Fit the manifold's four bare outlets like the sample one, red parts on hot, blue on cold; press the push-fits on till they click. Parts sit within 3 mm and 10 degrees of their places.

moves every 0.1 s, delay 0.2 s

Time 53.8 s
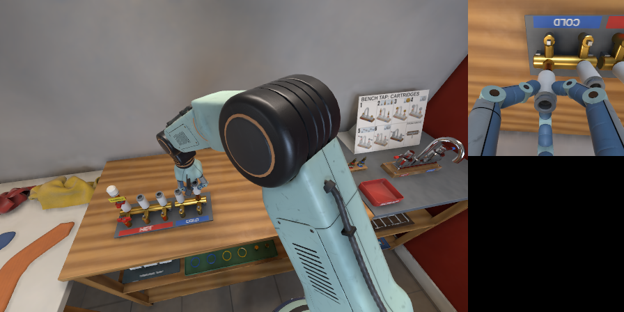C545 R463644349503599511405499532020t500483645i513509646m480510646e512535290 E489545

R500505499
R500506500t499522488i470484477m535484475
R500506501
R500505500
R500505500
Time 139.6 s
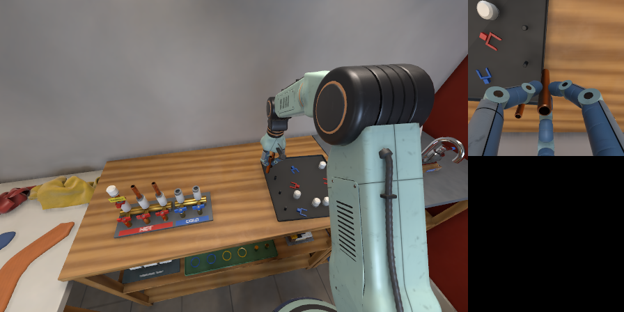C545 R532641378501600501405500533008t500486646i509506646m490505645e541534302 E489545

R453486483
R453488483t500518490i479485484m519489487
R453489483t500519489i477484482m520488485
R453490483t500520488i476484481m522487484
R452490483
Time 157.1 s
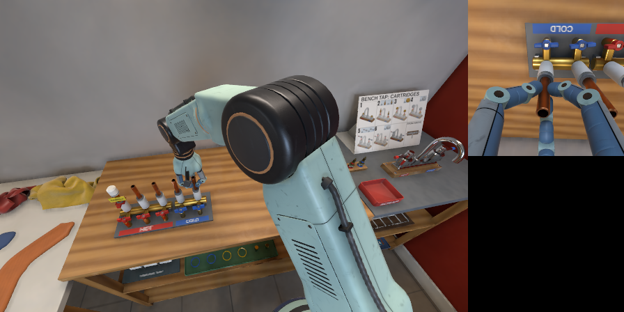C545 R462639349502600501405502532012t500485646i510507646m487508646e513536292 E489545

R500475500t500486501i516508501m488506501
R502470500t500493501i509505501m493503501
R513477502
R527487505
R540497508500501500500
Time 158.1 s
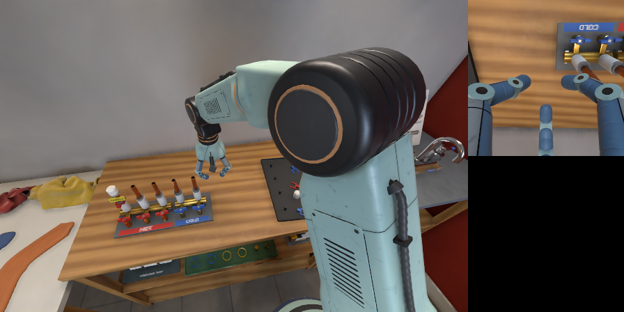C545 R487628354501600502406501534045t500469646i526516646m474515646e528527287 E489545

R551511510
R551512510500501499500
R552514510500501499500
R551514510500501500500
R551515510500501500500
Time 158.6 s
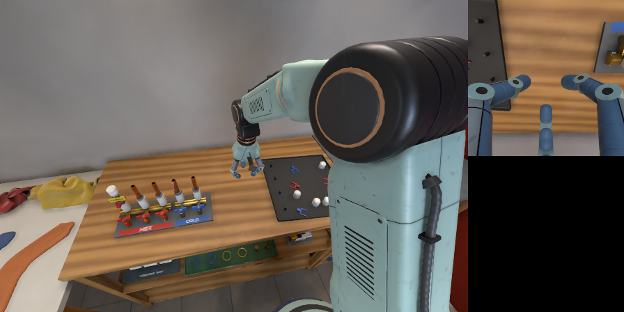C545 R515634359501600501406501535045t500469646i526516646m474515646e538526289 E489545

R550515510500502500500
R549516509
R549517509
R550519509500501499500
R548520510
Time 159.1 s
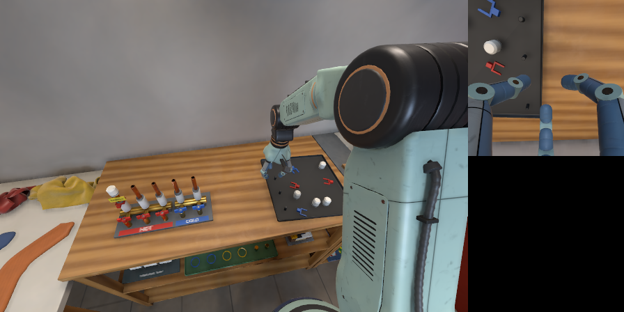C545 R543643365500600500407500537045t500469646i526516646m474515646e548529296 E489545

R548522510501501500500
R546525509501501500500
R537525507500501500500
R528524505
R517519503
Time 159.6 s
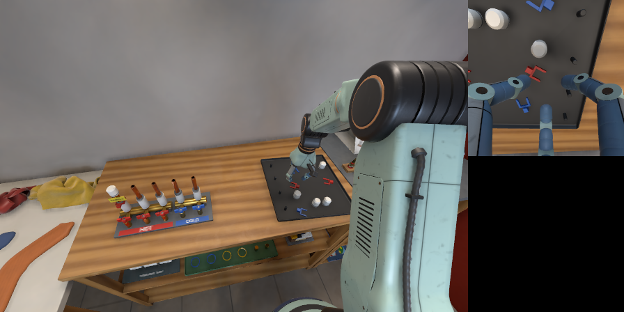C545 R569655370500600500408500539045t500469646i526516646m474515646e559537305 E489545

R507513501
R502507500
hold
hold
hold
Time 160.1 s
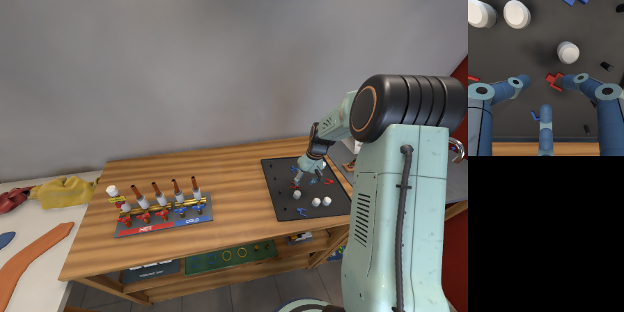C545 R575663371500600500408500539045t500469646i526516646m474515646e562541309 E489545

R499507500500501500500t500505500i497498500m503498500
R499514501
R499520501500501500500t500505500i496498500m503498500
R500523500t500505500i496498500m503498500
R500519500t500505500i496498500m503498500
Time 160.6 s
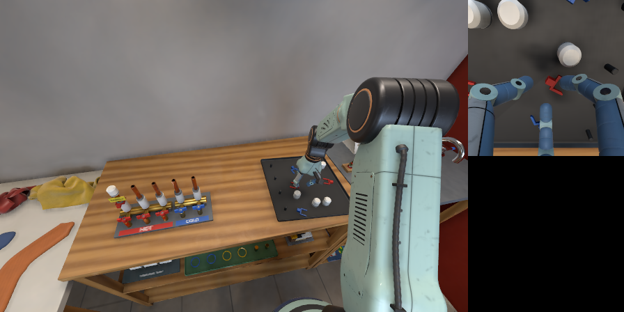C545 R575668371500600500408500540038t500474646i524514646m476514646e562544311 E489545

R500512500t500505500i497498500m503498500
R500505500t500505500i496497500m504498500
Rt500505500
R500500500t500505500i496498500m504498500
Rt500505500i496498500m504498500
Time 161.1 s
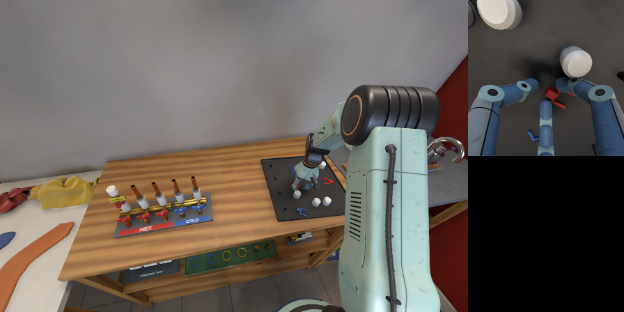C545 R575674371500600500408500540025t500482646i518511646m481511646e563547314 E489545

Rt500505500i496498500
Rt500505500i496498500m504498500
Rt500505500i496497500m504498500
Rt500505500i496497500
Rt500505500i496497500m504498500
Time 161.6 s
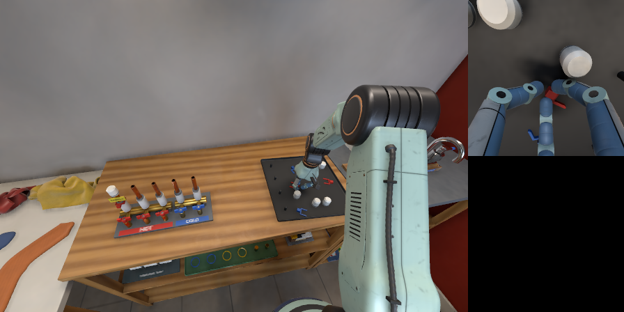C545 R575674371500600500408500540012t500489647i513508647m486508646e562547314 E489545

Rt500505500i500501500m499500500
Rt500501499i497499498m503498499
Rt500504497i491495495m509495496
Rt500508494i485491491m515492491
Rt500510494i485492491m515492491
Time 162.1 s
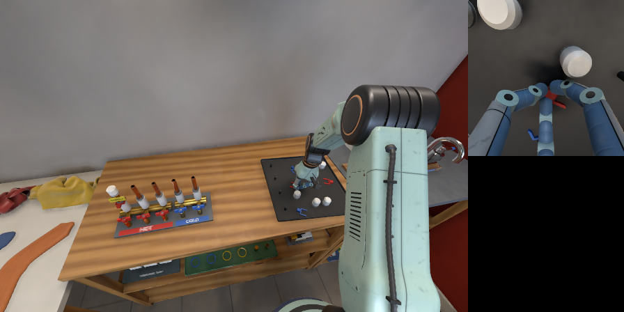C545 R575674371500600500408500540007t500494646i512506646m487507647e562547314 E489545

Rt500509495m514494492
hold
R500499500i486494492
R498493499500501500500
R494486497500502500500
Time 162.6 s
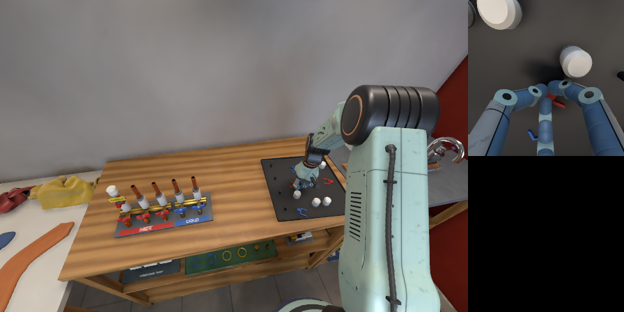C545 R575674371500600500408500540004t500495645i511505646m488506646e562547314 E489545

R481479493500504500500
R468476488500507500500
R458476484500508500500
R455479483500508501500
R453482482500508501500
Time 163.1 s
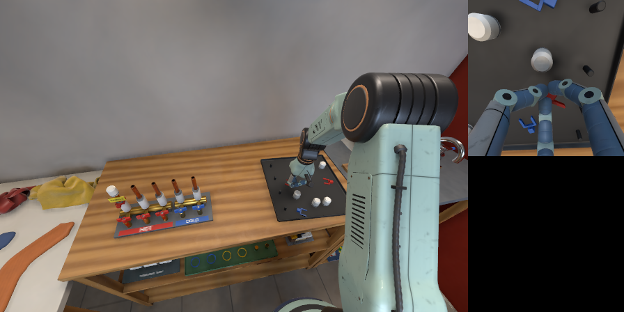C545 R562663367500600501413500549004t500495645i511505646m488506646e555538306 E489545

R453484482499508501500
R452485483499508501500
R452485483500509501500m515495492
R452486482500509501500
R451487482500508501500
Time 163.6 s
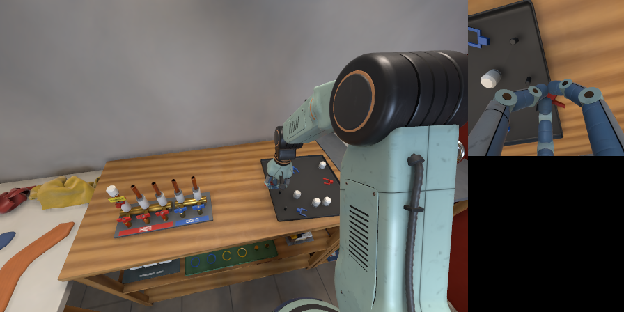C545 R536654357499600501422498562004t500495645i511505646m488506646e544529296 E489545

R450488482500508501500
R451489483500508501500
R450489483500509501500
R450490483500508501500
R450490483500508501500
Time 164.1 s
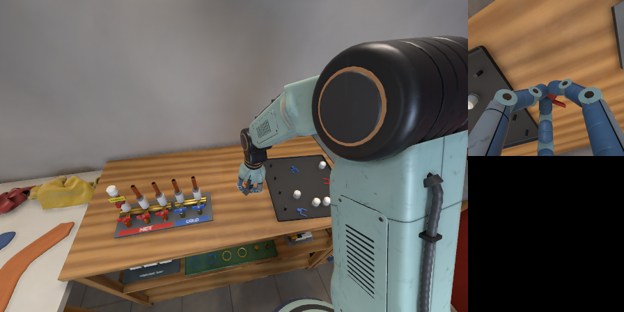C545 R509648347499600503433497574004t500495645i511505646m488506646e535525287 E489545

R450491483500508501500
R450492484500508501500
R449493484500509501500
R450493484500509501500
R450493485500508501500
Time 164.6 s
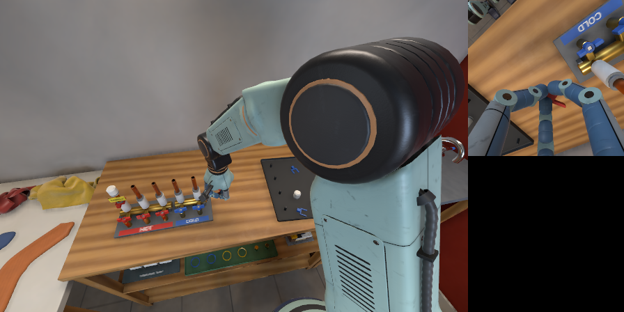C545 R481643338499600503445496584004t500495645i511505646m488506646e525526283 E489545

R449494485500508501500
R449495485500508501500
R448497485500508501500
R448498487500508501500
R448499488501508501500
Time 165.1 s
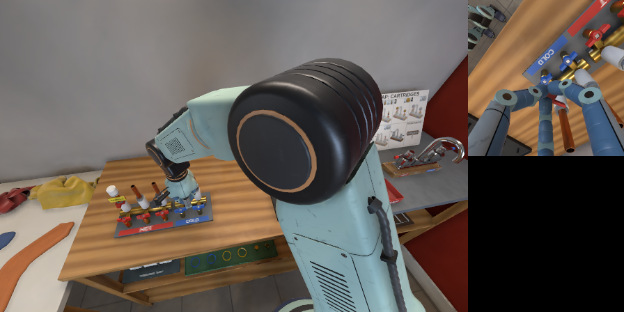C545 R454640329499600504459496591004t500495645i511505646m488506646e512530281 E489545

R448500489501508501500
R447503490500509501500
R450507493500508501500t500507496i485495492
R458512499501507501500
R467515504501506501500
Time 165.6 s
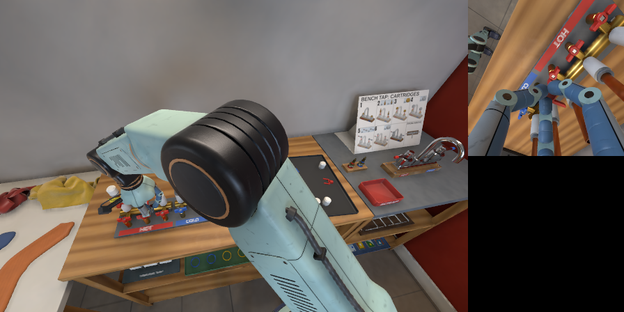C545 R425641323499600505474495596004t500495645i511505646m488506646e495542282 E489545

R480514506500504501500
R492511507500502501500
R498506505
hold
hold
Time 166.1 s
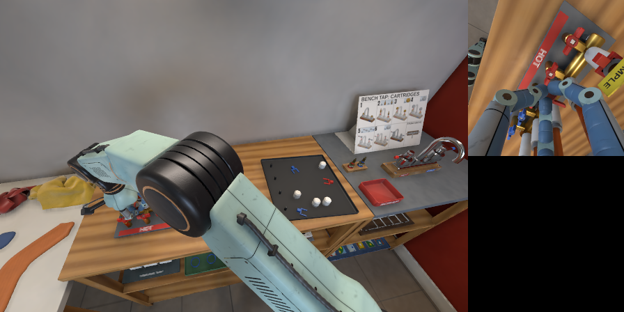C545 R415647325499600505481495598004t500495645i511505646m488506646e487552284 E489545

Rm516495491
hold
R499499502501501500500
R498499504501502500500
R498499505
R498499505
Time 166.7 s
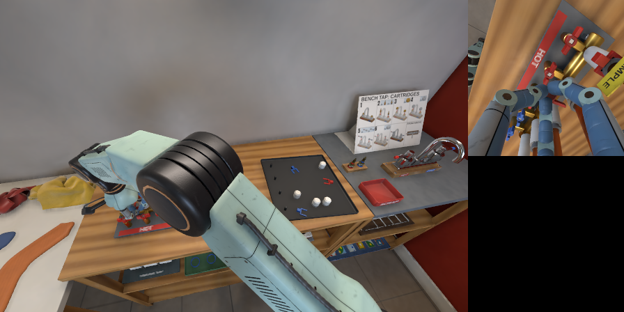C545 R415647326498600506482494598004t500495645i511505646m488506646e487552284 E489545

R499500504
R500502503
R500503501
R499503501
hold
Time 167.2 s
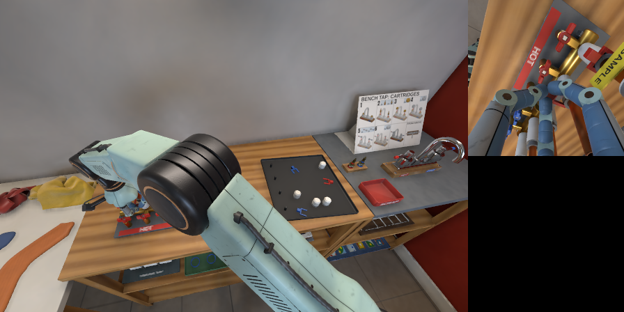C545 R414647328499600506482494598004t500495645i511505646m488506646e486553285 E489545

R499500503
R499499505
R500499506
R499499505
R499500505
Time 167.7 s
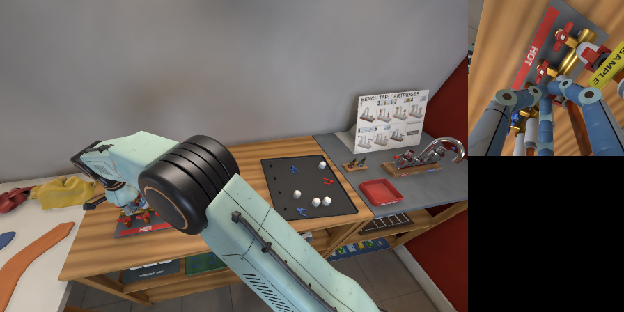C545 R414647330499600506482494598004t500495645i511505646m488506646e486555286 E489545

R499500506
R499500506
hold
R500499500
R500499499
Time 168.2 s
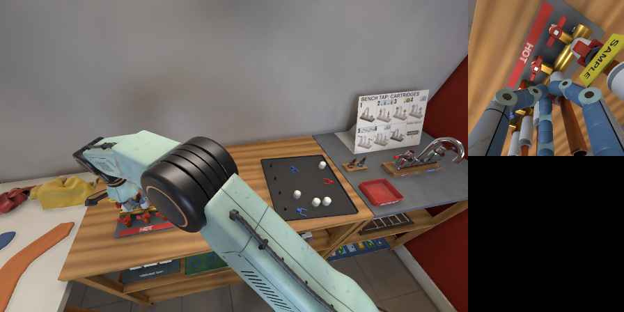C545 R414647333499600506482494598004t500495645i511505646m488506646e485556287 E489545

hold
hold
Rt500505498i489496495m512497494
Rt500501499i497499498m504499498
Rt500499500i501501500m499500500
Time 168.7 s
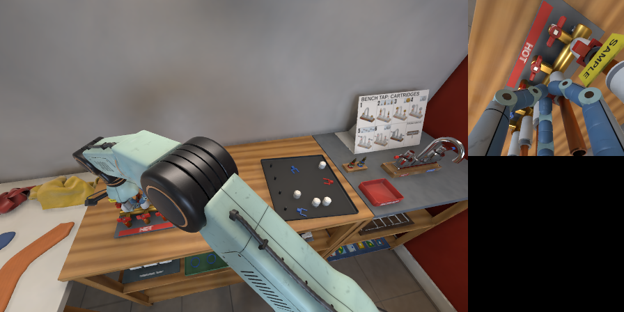C545 R414647332499600506482494598004t500495645i511505646m488506646e485556287 E489545

Rt500496500i503502500m497501500
Rt500493500i504502500m496503500
Rt500488501i507505500m493505500
Ri508506500
Rt500493501i509506501m498501501
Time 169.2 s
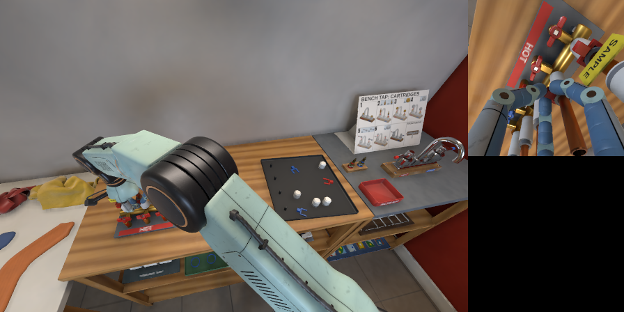C545 R414647332499600506482494598012t500489645i513507646m485508646e486556287 E489545

R499500499i510506502m502499501
R500498494i510506502
R501494488i510505503m502499500
R502487481500500500500i509503502
R504483479i501499501
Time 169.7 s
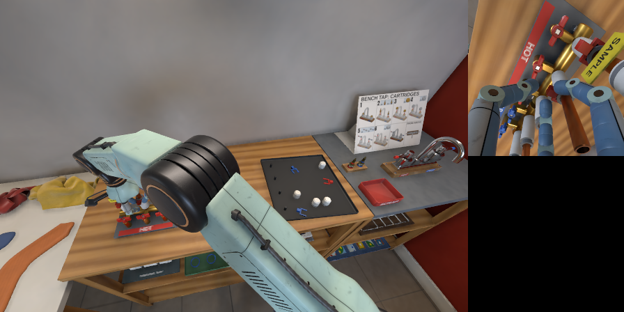C545 R414646330498600506483493598025t500481646i519513645m482510647e487553285 E489545

R504488483i495496500
R503495489i493496500
R501500494
hold
hold
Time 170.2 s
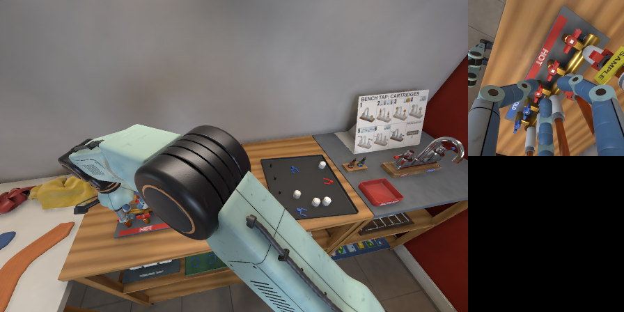C545 R416640322498600507483493598025t500481646i519511647m483510647e489547281 E489545

R501500500t500499500i500500499m499501499
R505500496500499500500t500489500i509505499m491506499
R513500493500498500500i509505500m491506500
R528500494500495500500
R543501499500493500500
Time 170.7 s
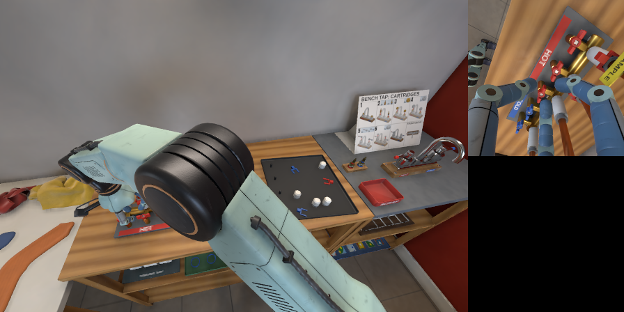C545 R419641320498600506481493598038t500473647i523514646m477513646e491544280 E489545

R550501504499492500500
R553501508499492499500m499500500
R553501510499492499500
R552502511499492499500
R552502512499492499500
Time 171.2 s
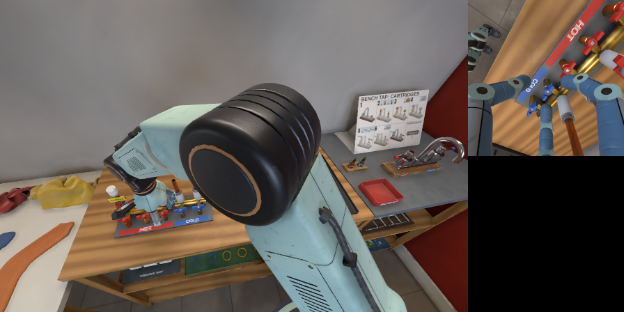C545 R445641323497600506467494594045t500470646i526515647m474515647e508532280 E489545

R552502513499492499500
R552502514500492499500
R551502514500492499500
R551502515499492499500
R551502515499491499500
